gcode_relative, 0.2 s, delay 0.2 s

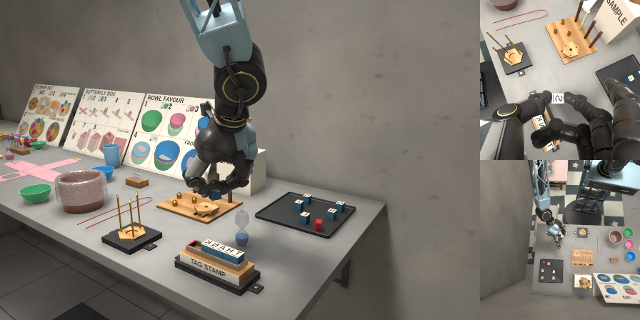R 553 -222 153, 21 46 -86, 95 -30 7, 17, tips 0 -26 174, 30 91 178, 0 15 178, -30 -25 119. Base. Camera 88 -767 423, 67 69 -29, 71 -70 -1

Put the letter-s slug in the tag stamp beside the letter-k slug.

G91 G1 X-20.6 Y-5.6 Z-20.9 A0.1 B-0.2 C8.1 S2.5
